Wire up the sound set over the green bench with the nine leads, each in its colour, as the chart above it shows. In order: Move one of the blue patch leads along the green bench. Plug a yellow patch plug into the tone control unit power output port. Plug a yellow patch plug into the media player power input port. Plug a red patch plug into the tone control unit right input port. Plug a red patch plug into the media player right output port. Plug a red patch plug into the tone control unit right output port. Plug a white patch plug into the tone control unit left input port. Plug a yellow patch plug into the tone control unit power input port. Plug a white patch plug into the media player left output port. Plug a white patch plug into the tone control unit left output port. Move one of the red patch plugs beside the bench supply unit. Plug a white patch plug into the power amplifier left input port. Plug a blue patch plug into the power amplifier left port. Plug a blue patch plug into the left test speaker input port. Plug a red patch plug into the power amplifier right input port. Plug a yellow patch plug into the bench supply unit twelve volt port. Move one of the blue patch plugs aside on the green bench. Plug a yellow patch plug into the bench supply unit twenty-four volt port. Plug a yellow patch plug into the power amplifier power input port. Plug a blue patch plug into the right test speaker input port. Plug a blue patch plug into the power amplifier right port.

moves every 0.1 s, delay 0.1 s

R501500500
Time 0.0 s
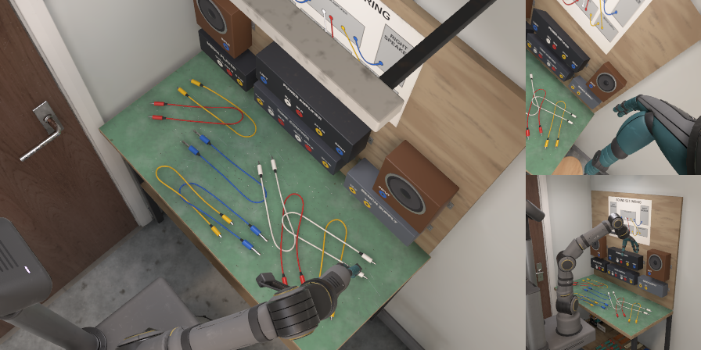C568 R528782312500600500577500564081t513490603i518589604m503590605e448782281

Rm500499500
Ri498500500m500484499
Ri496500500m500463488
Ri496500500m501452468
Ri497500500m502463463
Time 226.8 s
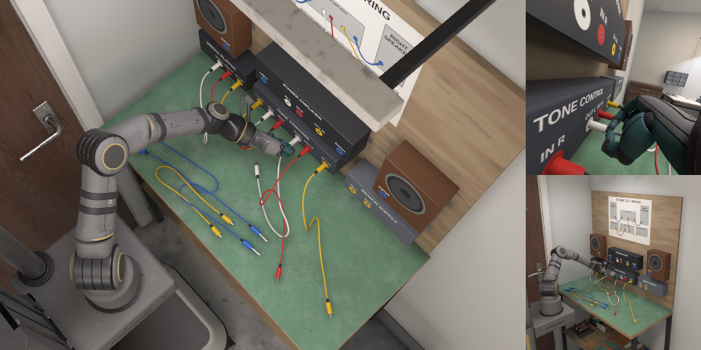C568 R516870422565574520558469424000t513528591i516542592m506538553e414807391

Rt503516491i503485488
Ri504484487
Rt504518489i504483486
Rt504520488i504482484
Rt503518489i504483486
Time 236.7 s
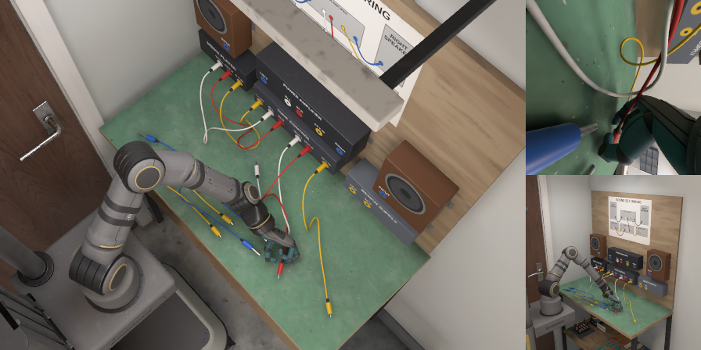C568 R510899354493573433599499489011t514523590i515555591m505537556e435804381

Rt500499500i499501500m500500506
Rt501504499i501495499m500501503
Rt501509497i502489496m500501499
Rt502514495i503485494m500500497
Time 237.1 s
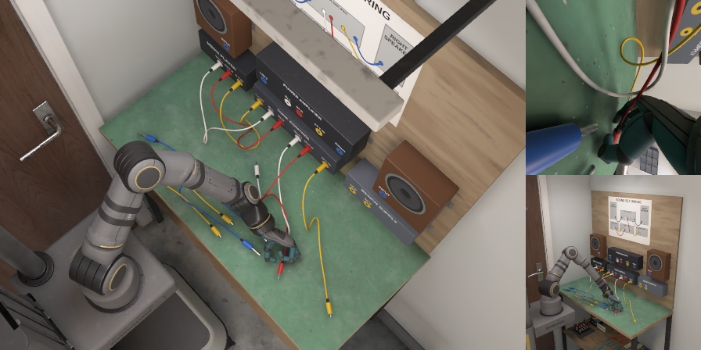C568 R510899354493573433599499489010t514523590i515555591m505536562e435804381

R500499500t501511496i502490495
R501493500t500495503i499507504m500500502
R501487500t499491504m500500503
R501482499
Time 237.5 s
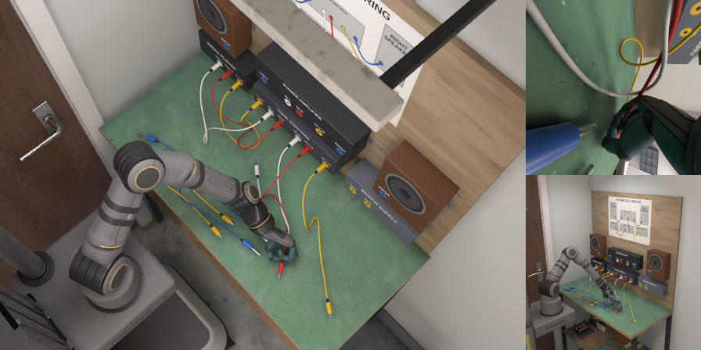C568 R510898354493573432599500489000t515531588i516548589m506536560e435804381

R500480499i499504501e492488492
R500482499
R500486500
R500492500
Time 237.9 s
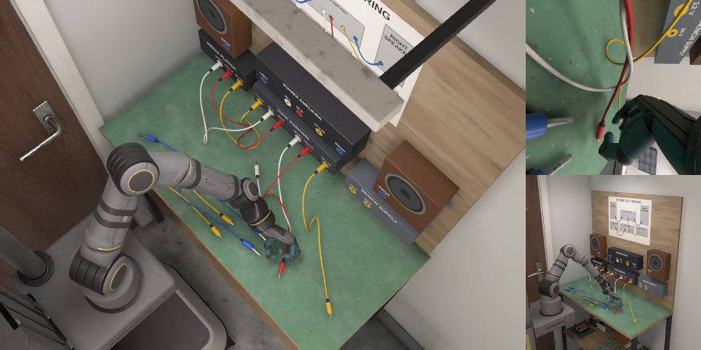C568 R510892353493573433599500489009t514524590i515555592m506536562e432800378

hold
hold
hold
hold
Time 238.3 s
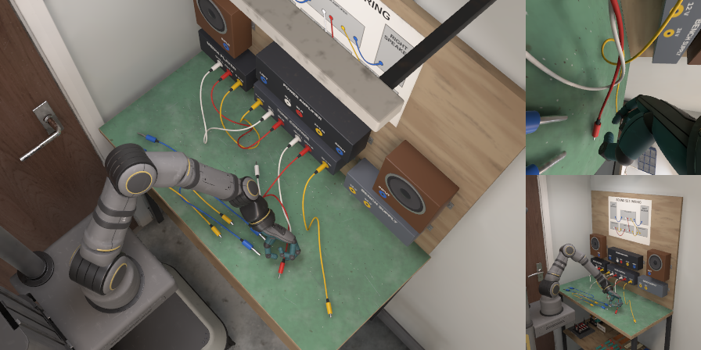C568 R510890354493573432599500489009t514524590i515555592m506536562e432799377

R501499500502501500500
R501498500505502499500
R502497499508504499500
R502496498509505498500
R502495498511506498500
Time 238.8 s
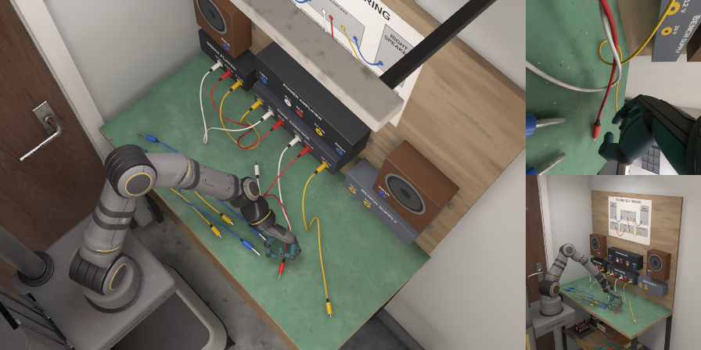C568 R510890354492577436599499487009t514524590i515555592m506536562e432798375

R502496499512507498500
R502496499512507498500
R502497499510507498500
R502498500507505499500
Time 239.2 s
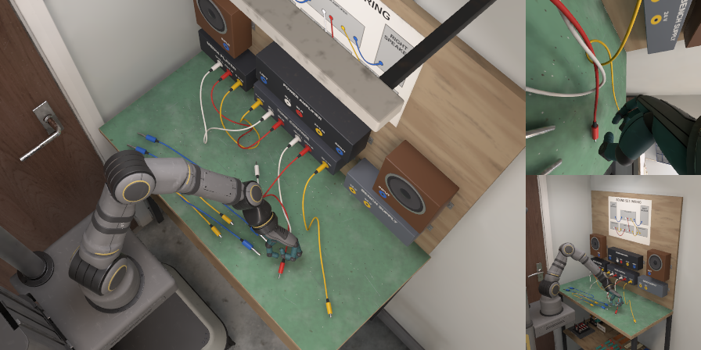C568 R510889354489585448598499479009t514524590i515555592m506536562e432795371

R503500501505503499500
hold
hold
R501500500
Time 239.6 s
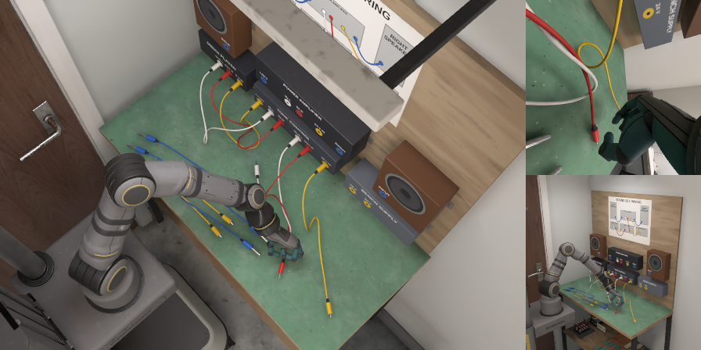C568 R511889354488589455597500474009t514524590i515555592m506536562e432794369

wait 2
R500507500500501500500
R500513500
R501517500499501501500
R501515500
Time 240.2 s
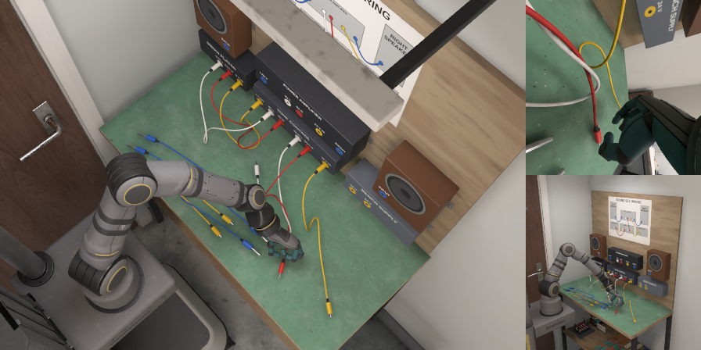C568 R511891354488589455596500474009t514524590i515555592m506536562e433795370

R501513499
R500510499
R501508499
R501506499
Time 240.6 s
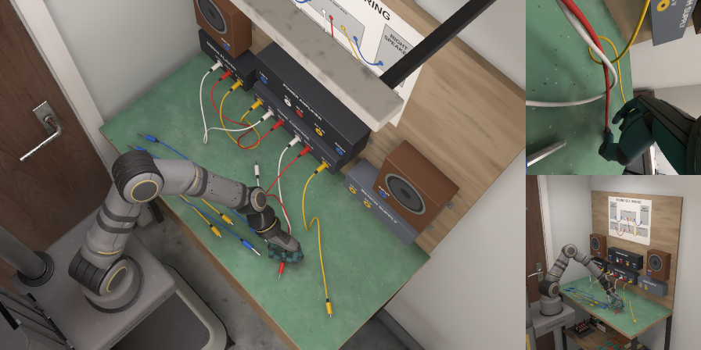C568 R511896354487588454596500473009t514524590i515555592m506536562e436798373

R501504499
R500503499
hold
hold
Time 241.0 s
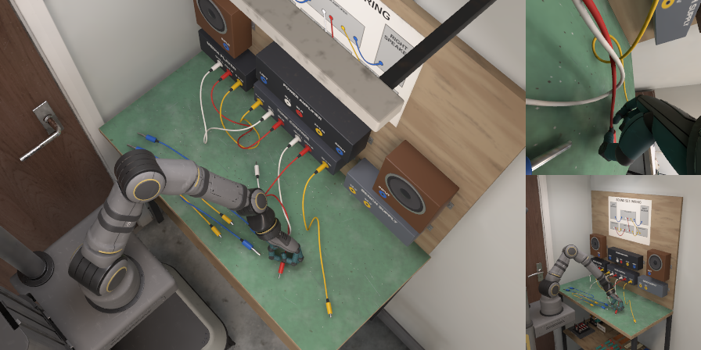C568 R511897354487588454596500473009t514524590i515555592m506536562e436799374

hold
Rt500502500i500497500
Rt500505500i500495500
hold
Ri500495500
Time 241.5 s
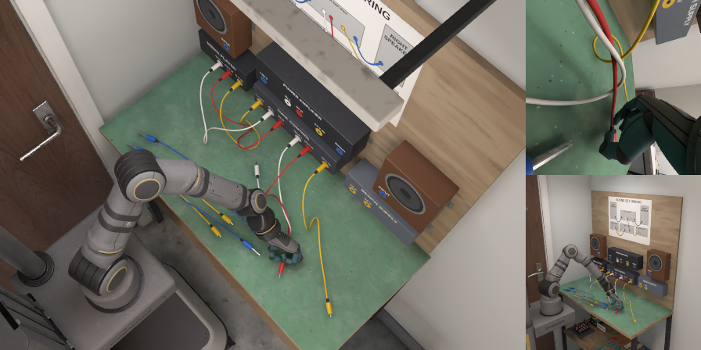C568 R511898354487588455596500473005t514527590i515552592m506536562e436799374

Ri500495500
Ri500495500
Rt500502501i501495500
Rt500501500
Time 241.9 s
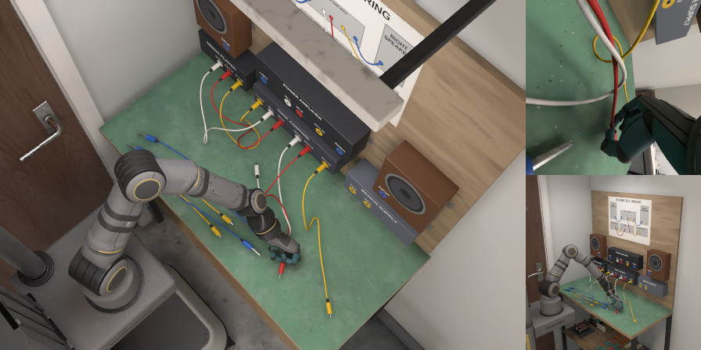C568 R511898354487588455596500473000t514529590i515547592m506536562e436799374

Rt501504498i501495497
Rt501508495i501493494m500500497
R500499501t502511494i502489493
R501495501
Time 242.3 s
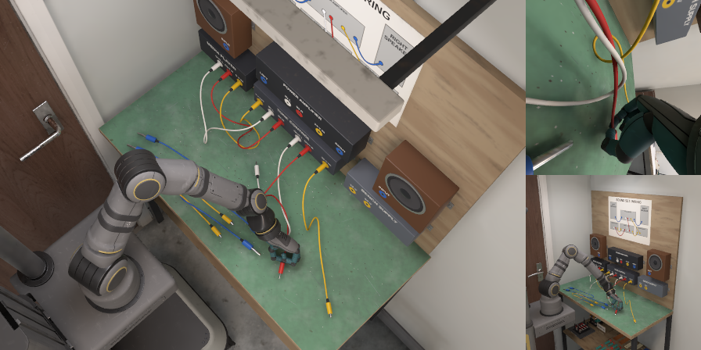C568 R511898354487588455596500473000t515531589i516545591m506536560e436799374

R501490502m500500497e495496499
R502484503t501510495
R502480505i502490494m500500497
R502477507t501511495m500500497
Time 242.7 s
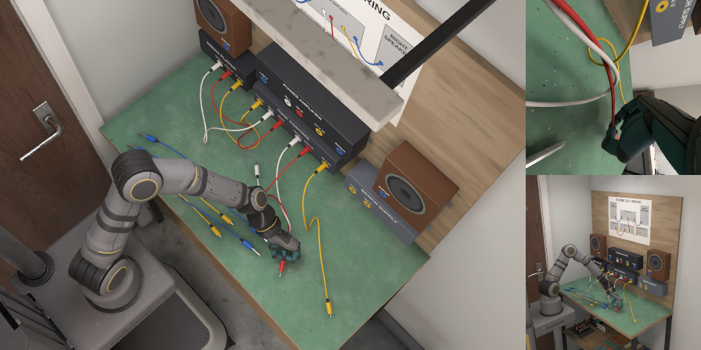C568 R511895354487588455596500473000t515531589i516544591m506536557e435798373

R502478506t502511495i502489493
R501484504m500500498
Rt502511494m500501498
Rt502512494i502488492
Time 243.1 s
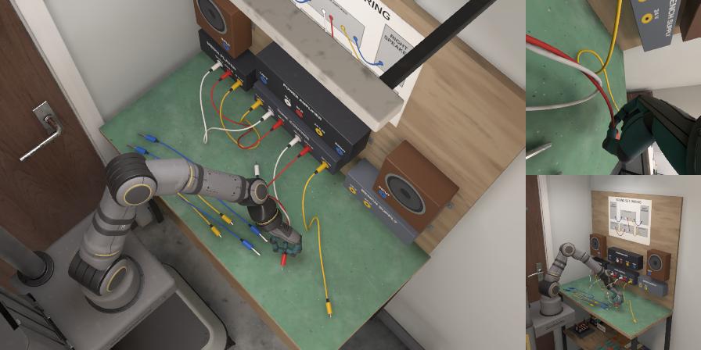C568 R512887356487588455596500473000t514532589i516543591m506536554e433795370

hold
Ri502488492m500501499
Rt503513494i502488492
Rt504515492i503486490
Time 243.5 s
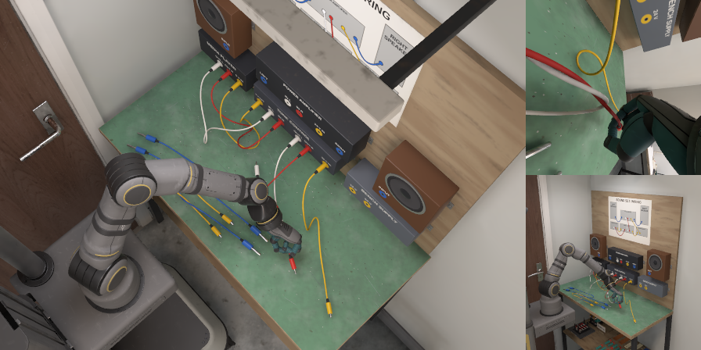C568 R512887357487588455596500473000t513534589i517541590m506538553e433794370

Rt504516490i503485488
Rt504517489
Ri504484487
hold
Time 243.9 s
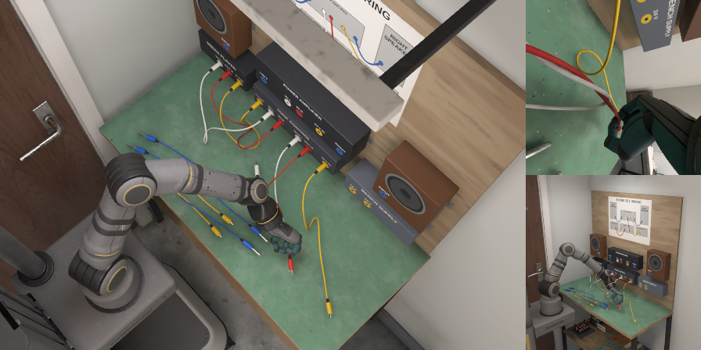C568 R512887357487588455596500473000t513535589i516541591m506538552e433794370

hold
hold
Rt505517489i504484486
hold
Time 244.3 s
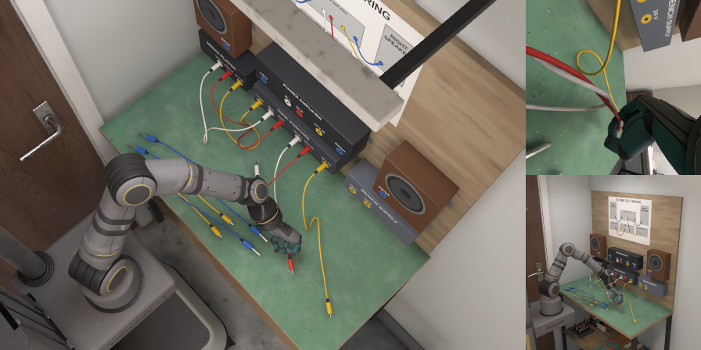C568 R512887357487588455596500473000t513535590i516541591m506538552e433794370

hold
hold
hold
hold
hold
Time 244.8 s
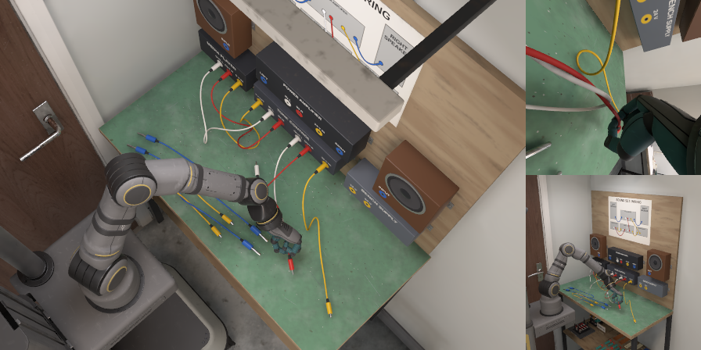C568 R512887357487588455596500473000t513535590i516541591m506538552e433794370

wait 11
R501501498498497500500
R501503495496495500500
R501505494495494501500
hold
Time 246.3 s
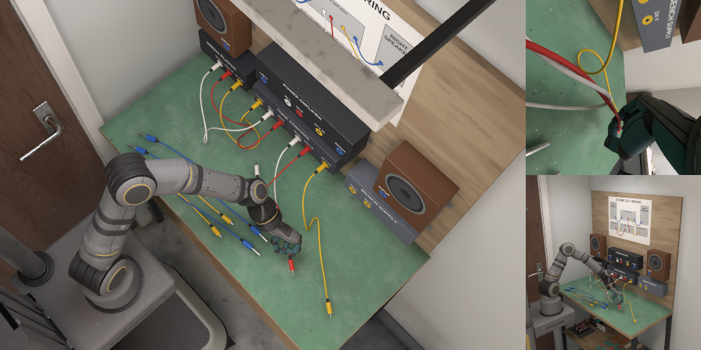C568 R512887356489587452597500476000t513535590i516541591m506538552e433795370

hold
hold
hold
hold
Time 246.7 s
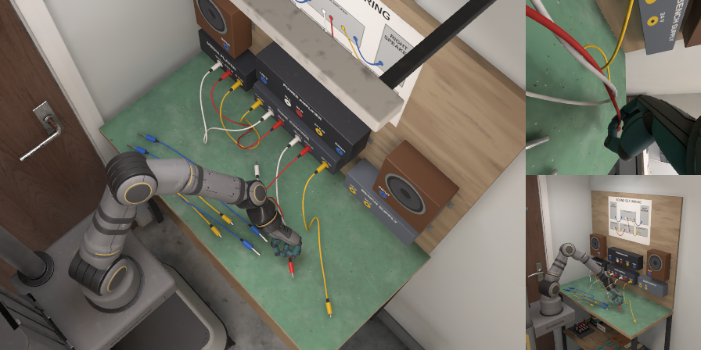C568 R512888355489586450598500479000t513535590i516541591m506538552e433795371

hold
hold
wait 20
R501502497498498500500
R501504494495495501500
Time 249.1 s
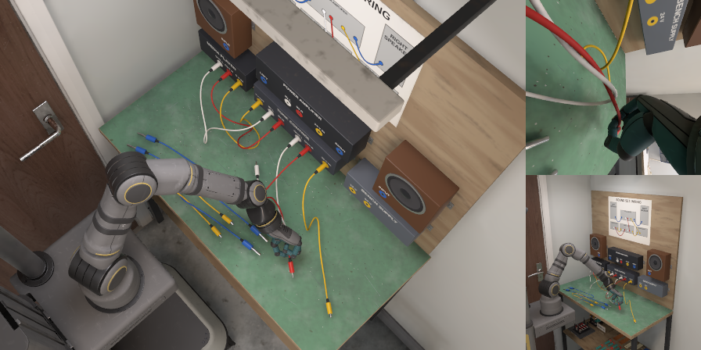C568 R512888355489586450598500479000t513535590i516541591m506538552e433795371

R501507490492492501500
R501508488490490501500
R501510487489489501500
R501510489490489501500
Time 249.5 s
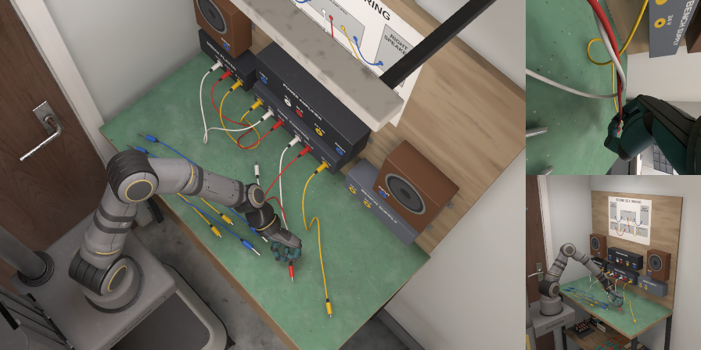C568 R513890352493581442599499487000t513535590i516541591m506538552e433797373

R501509490491491501500
R501509493493493501500
R500511495
R500514497t504513492i503487490
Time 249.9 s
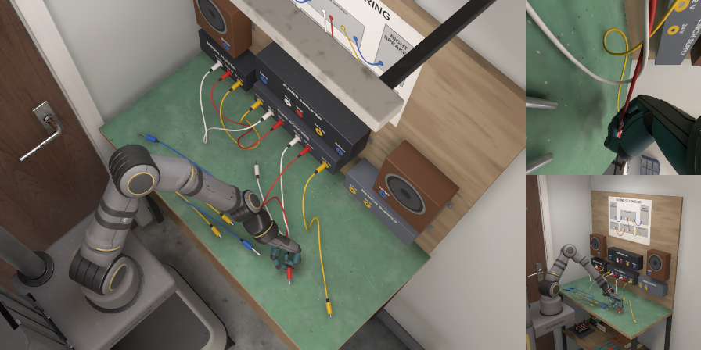C568 R513893348499574433600500499000t513535590i516541591m506538552e433800377

R500515498t503506497i501495496
R501514499t503505498i501496497m500500501
R500509499t502498500i500503499m500499502
Rt499486502i498516501m500499505
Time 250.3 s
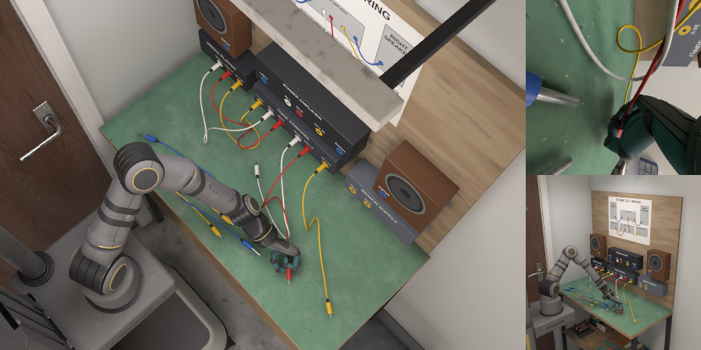C568 R513898347500573432600500500000t513535590i517541591m506538552e435803380

R500502500t498477502i497523501m500499506
Rt499478502i497523501
Rt500485500i497523499m499500504
Rt500493499i497518498m499500505
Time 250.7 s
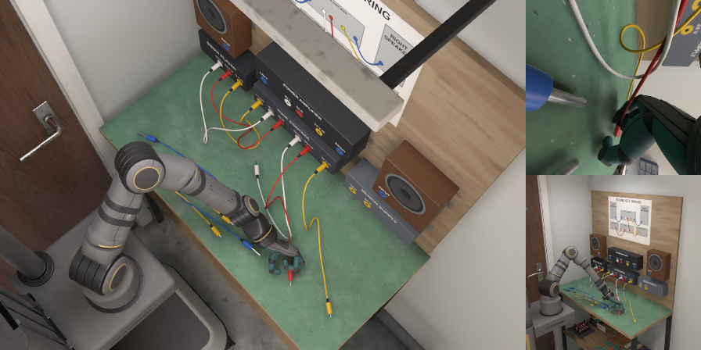C568 R513899347500573432600500500019t512516592i515560592m506537558e435804381

Rt500496499i497512498m500500504
Rt500497499i499500500m500500502
R500494500i500494501
R501487500t502498499
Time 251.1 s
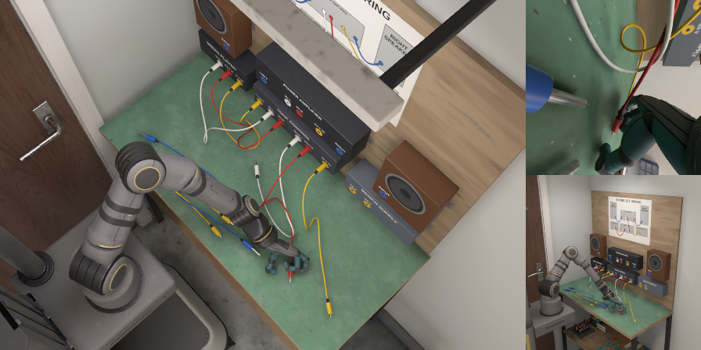C568 R513899347500573432600500500035t511509591i512576590m505537563e435804381

R501481500t501499500i500496501e493488492
R501480499t501500500
R500482500
R500486499
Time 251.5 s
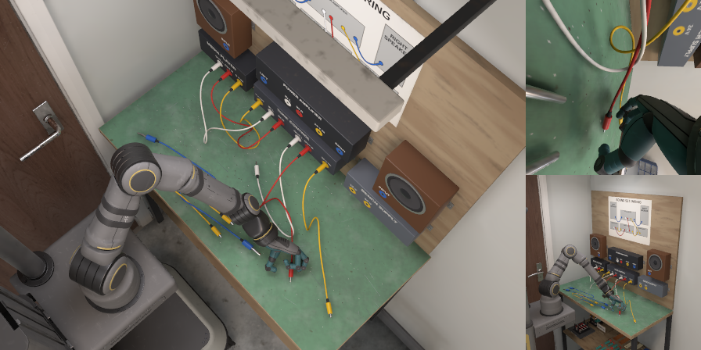C568 R513894347500573432600500500033t513508591i513570591m505537563e433801378

hold
hold
R501499500
hold
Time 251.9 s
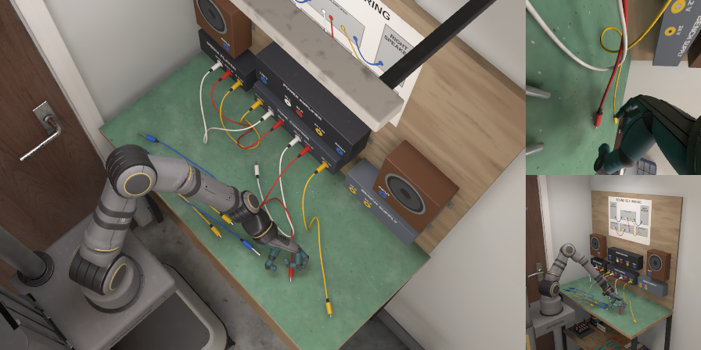C568 R513891347500573432600500500032t513509591i513570592m505537563e432798376

hold
R501499500503500500500t500503500i500497500
R501498501506501499500t501509500i501492500
R502496501509502499500t501512500i501489500
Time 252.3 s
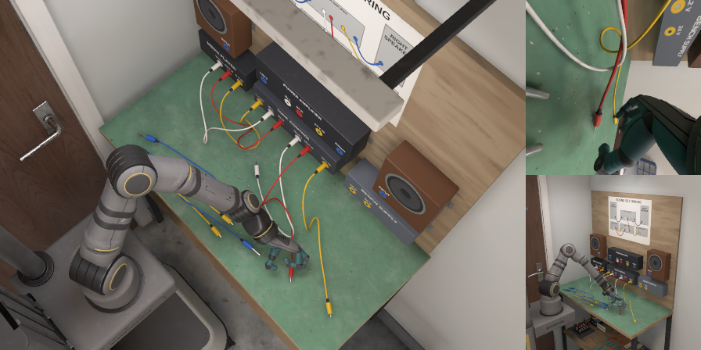C568 R513890347500574432600500500031t513509591i513569592m505537563e432798376

R503495502511503499500t501510500i501488500
R504495502513503500500t501508500i501495500
R504494503514504500500t501504500i501497500
R504495503513504500500t500498499i501496498m500500499
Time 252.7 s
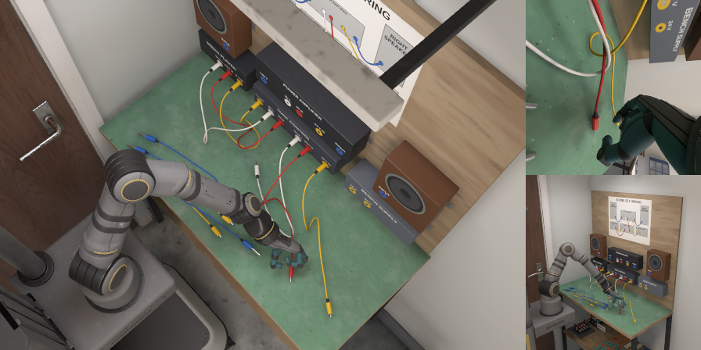C568 R514889348499581442600499497014t514521591i514557592m505537562e432795371

R504496503511503500500t499494500i500498500m501500500
R505498505507502500500t500500499m501500500
R506499507t501503500m500500501
R505500507
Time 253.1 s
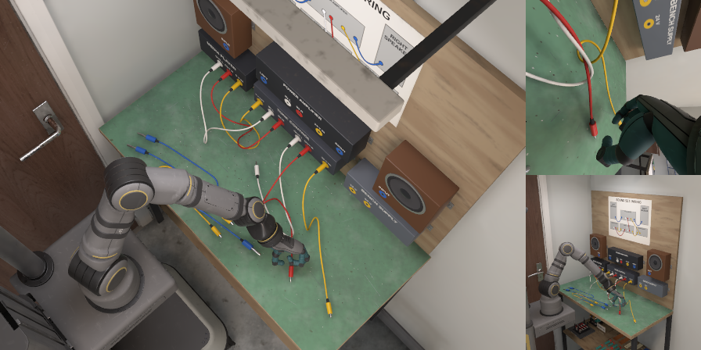C568 R515888350497589454600500493015t514519591i515555591m506537562e433792366

R503501505t500504499i501495498m499500500
R502500503t501509496i502490495m500500497
Rt500501499i500499499m500500499
Rt500499501i499504502m500500501
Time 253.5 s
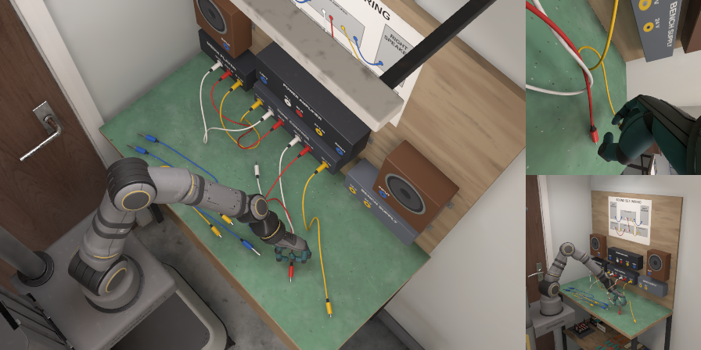C568 R517888352497589455600500493006t515525590i515551590m505537562e433793367

hold
Rm500500501
Ri500501500
hold
R501501499
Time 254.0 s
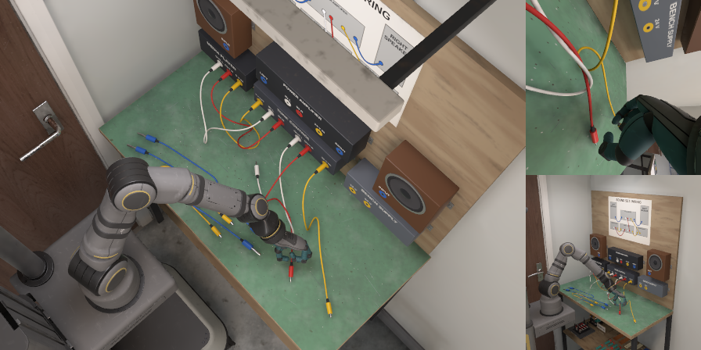C568 R517888352497589455600500493009t515524591i515555592m505537563e434793367

R501507499
R501513499499500500500
R500516500
R500515500498499500500
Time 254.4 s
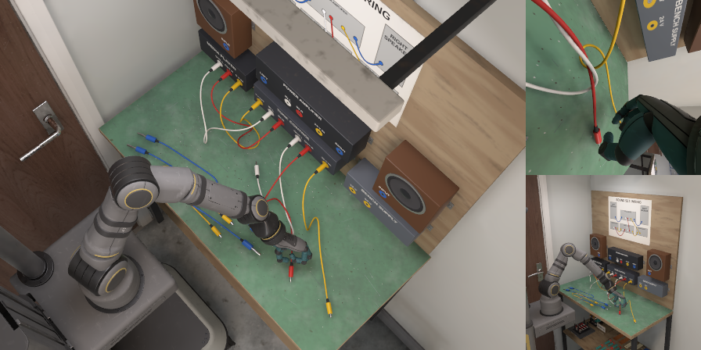C568 R517890352497589454600500493009t515524591i515555591m505537563e434794368

R500513499
R500511499
R500509499
R500507499
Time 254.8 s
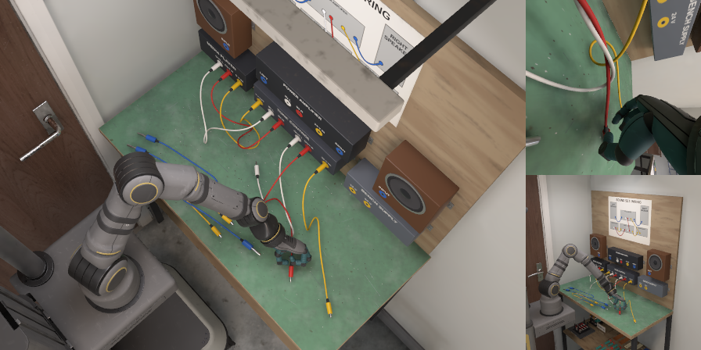C568 R517895351497588453600500493009t515524591i515555591m505537563e436797371

hold
R500502499
hold
R500501500
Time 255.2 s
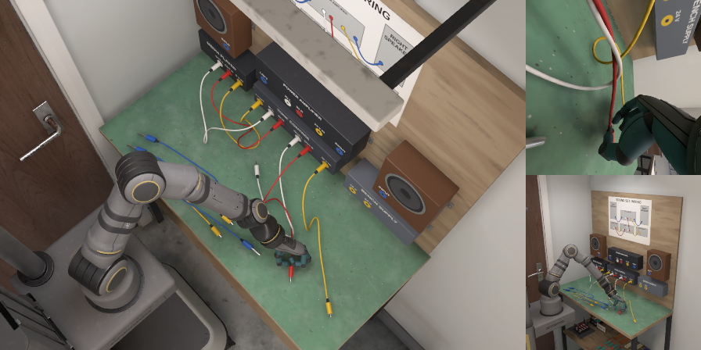C568 R517897351497588453600500494009t515524591i515555591m505537563e437798372

R501501500
hold
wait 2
R500499501
R500498502t500503500i500497500
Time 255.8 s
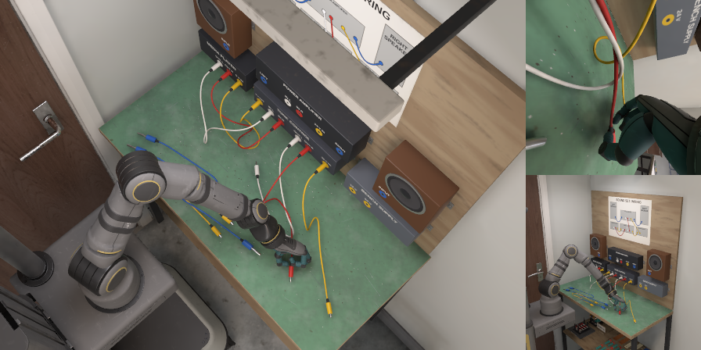C568 R517897351497588453600500494009t515524591i515555591m505537563e437799373

Rt500505500i500495500
hold
Ri501495500
Ri501495500
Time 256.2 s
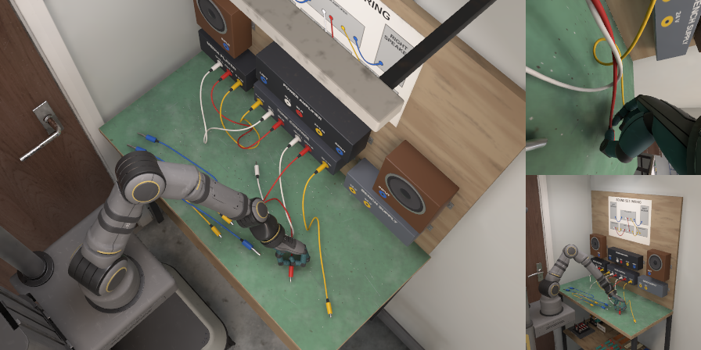C568 R517897352497588453600500494003t515529591i515551592m505536562e437798373

Ri501495500
Rt500502500i500495500
Rt500503500i500495500
Rt500502498i500497498
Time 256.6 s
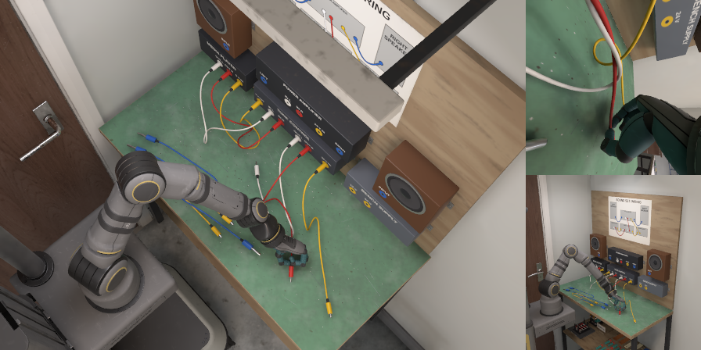C568 R517897352497588453600500494000t515529591i516546592m505536562e437798373

Rt501510494i502490493m500500498
Rt503517489i504484488m500500497
Rt503519488i504483487
R500499500m500500497
